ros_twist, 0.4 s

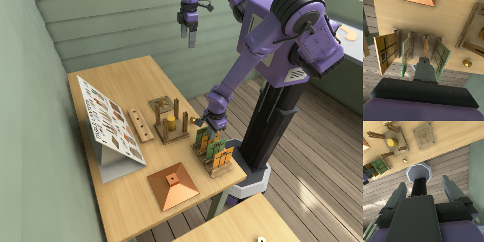R 395 -155 389, 0 0 -100, 0 -100 0, 94. L 396 195 128, 0 0 -100, 15 -99 0, 2. Base. Camera 708 697 806, -23 -66 -72, -95 31 2

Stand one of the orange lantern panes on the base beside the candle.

right_twist: {linear: {x: 0.000, y: 0.000, z: 0.000}, angular: {x: 0.00, y: 0.00, z: 0.00}}
right_gripper: {position: 0.094}
left_twist: {linear: {x: 0.005, y: -0.005, z: 0.160}, angular: {x: 0.00, y: 0.00, z: 0.26}}
left_gripper: {position: 0.000}
cmd_vel: {linear: {x: 0.000, y: 0.000}, angular: {z: 0.000}}
